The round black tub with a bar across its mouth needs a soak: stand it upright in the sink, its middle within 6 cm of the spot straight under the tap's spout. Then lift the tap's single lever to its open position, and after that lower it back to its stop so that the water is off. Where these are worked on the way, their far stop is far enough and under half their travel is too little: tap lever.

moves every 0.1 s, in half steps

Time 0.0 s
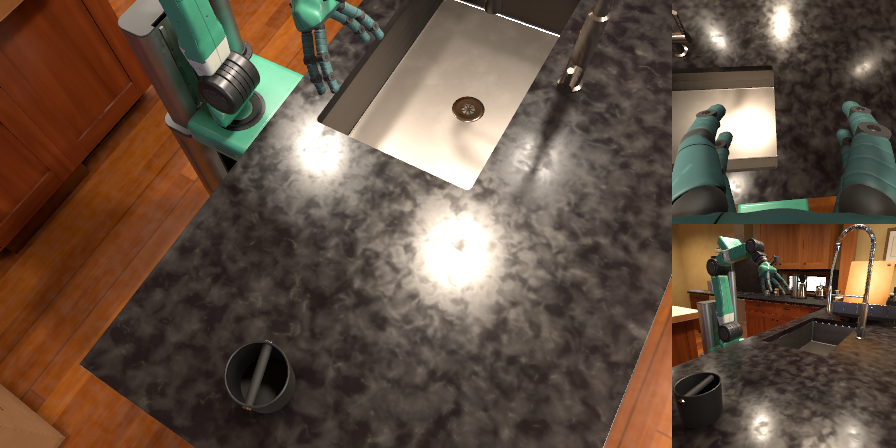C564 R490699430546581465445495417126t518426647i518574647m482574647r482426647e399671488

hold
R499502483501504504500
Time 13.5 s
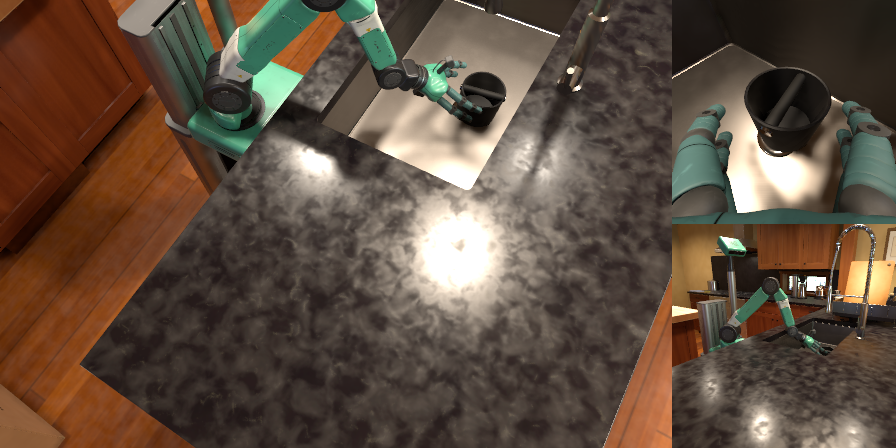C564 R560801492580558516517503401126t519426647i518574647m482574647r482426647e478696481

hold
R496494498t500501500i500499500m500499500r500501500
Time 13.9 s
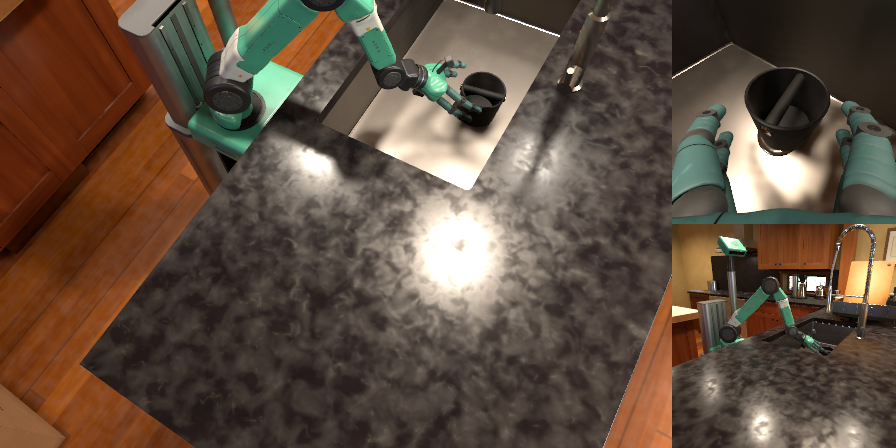C564 R558800491579559516517504401126t519429647i518571647m482571647r482429647e476694481

R437422470506504511500t500511499i500490499m500490499r500510499
R437418460504510512500t500507499i500490499m500491499r500509499
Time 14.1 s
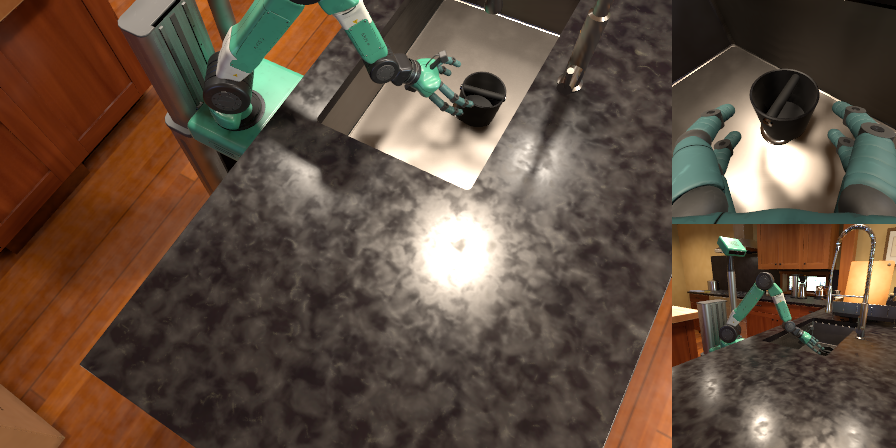C564 R552792488578561516515506401108t518438647i518562647m482562647r482438647e467687479

R453412455502518506500t500506500i500489500m500490500r500510500
R475406454503526500500t500505500i500488500m500489500r500511500
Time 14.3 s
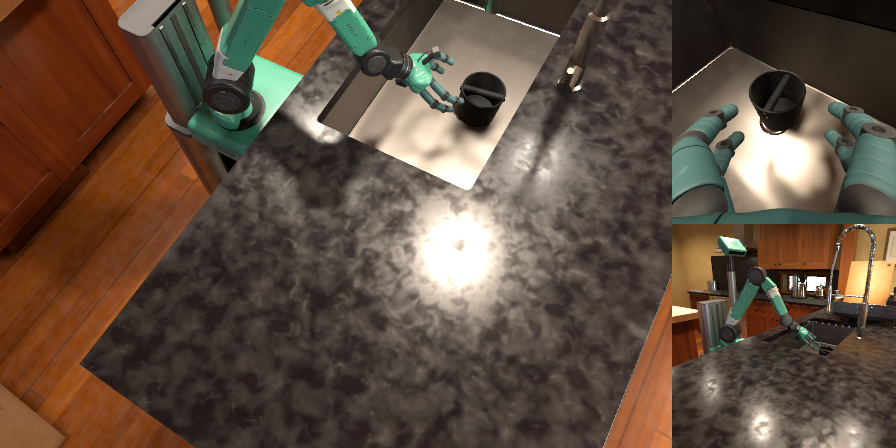C564 R547783484577563512510507401098t518442646i518556647m482556647r482443647e456681478

R510410457505532494500t500506500i500488500m500489500r500512500
R538412461508534491500t500507500i500488500m500489500r500511500
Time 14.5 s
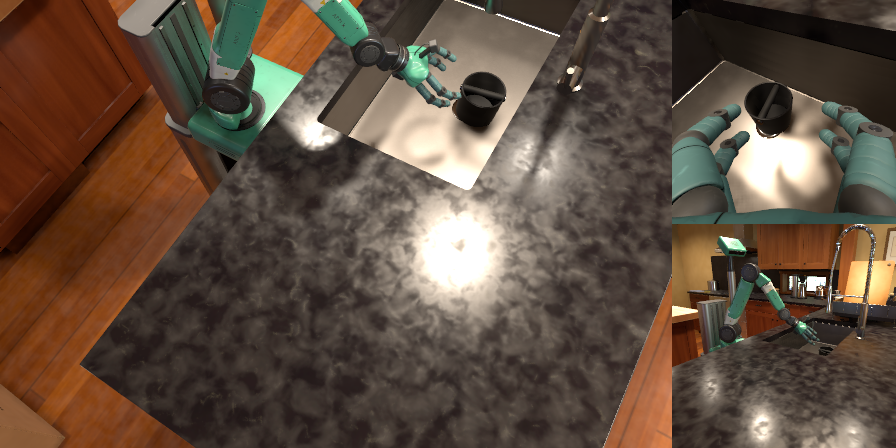C564 R546776480578562507502508400090t518444647i518551647m482552647r482448647e449677479

R555416460511532494500t500508500i500488500m500489500r500511500
R559414455513528497500t500508500i500488500m500488500r500512500
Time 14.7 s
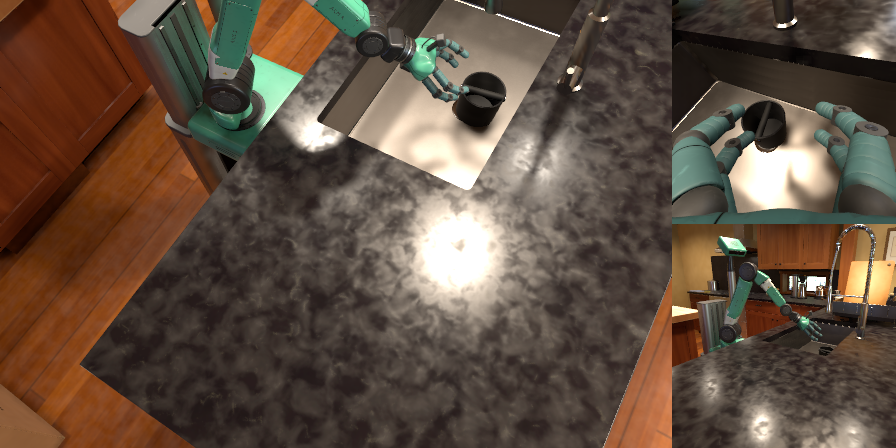C564 R552766475580560498489513401076t518450647i518542647m482544647r482456647e446677479

R559414449513524500500t500508500i500495500m500489500r500511500
R560416447513520500500t500509500i500495500m500495500r500505500
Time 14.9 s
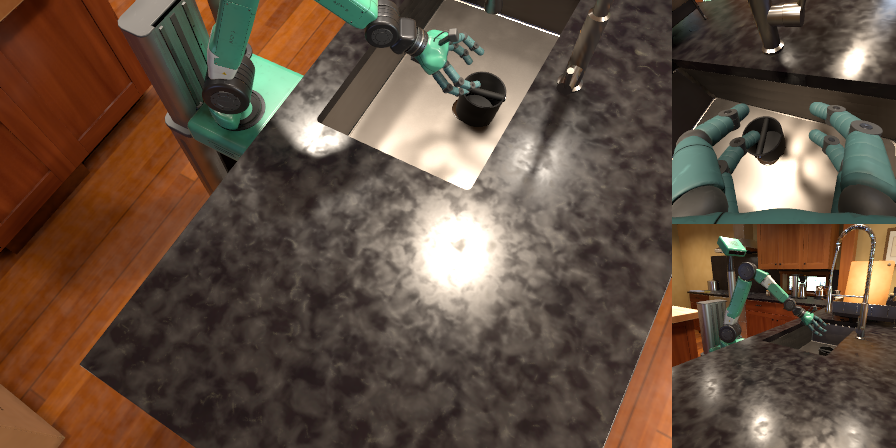C564 R558757470580560494480517404065t518455646i518536647m482537647r482463647e446676478

R563416447511518501500t500509500i500497500m500496500r500504500
R564418446511516501500t500501500i500496499m500496499r500504499
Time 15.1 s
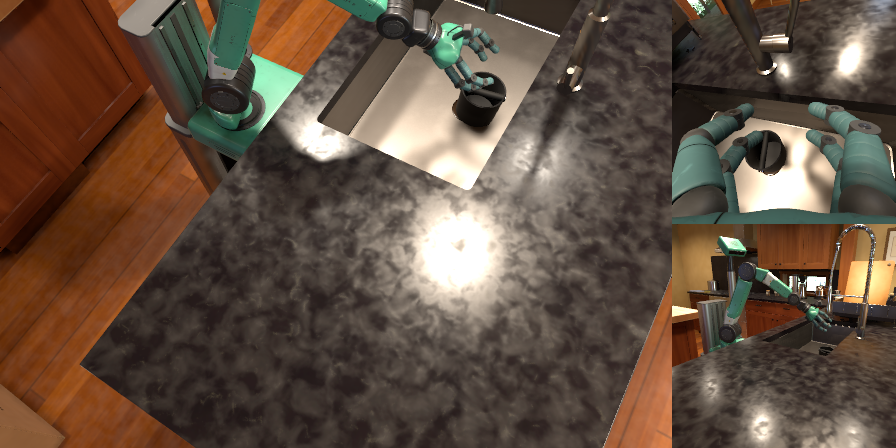C564 R562751467579560493476520405061t518459647i518535647m482535647r482465647e447677477

R567420443514514502500t500506499i500486497m500486497r500514497
R564424446514512499500t500502500i500499500m500499500r500501500
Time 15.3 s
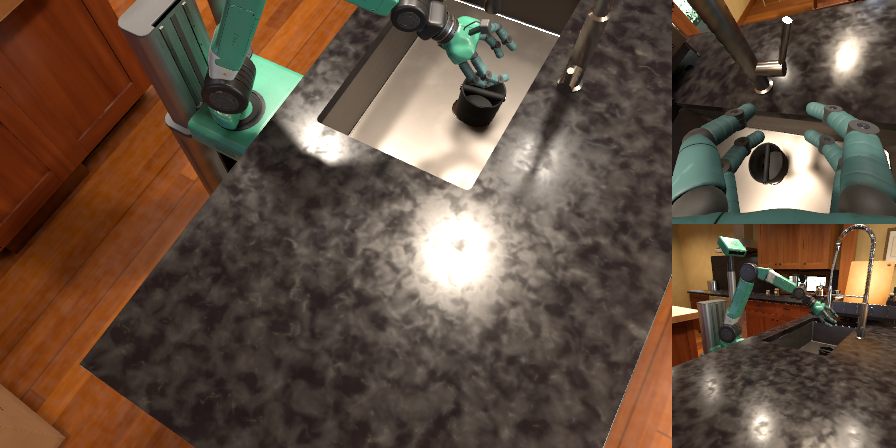C564 R570741460578562491469525408054t518461646i518531646m482530646r482470646e450678475

R561426448515508496500t500509499i500491499m500491499r500509499
R555434453515504496500t500503500i500506501m500507501r500493501
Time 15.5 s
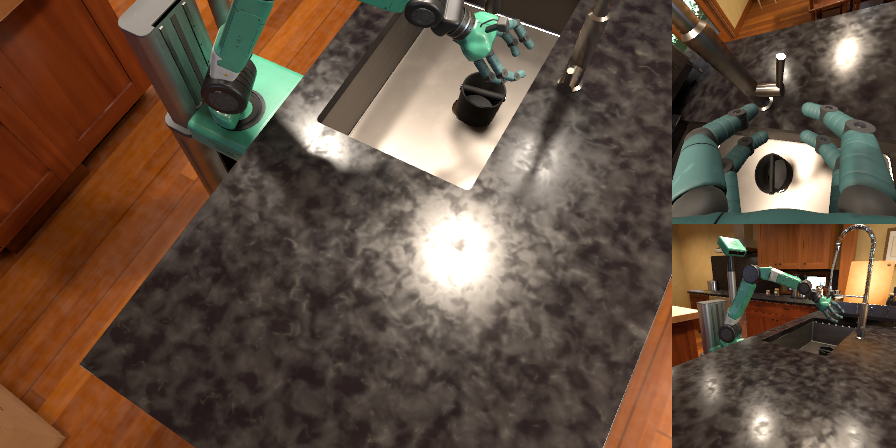C564 R575735456578562491467529410048t518464646i518528646m482528646r482472646e454680473

R543448464514500495500i500505501
R531464474509500495500t500499501m500507501
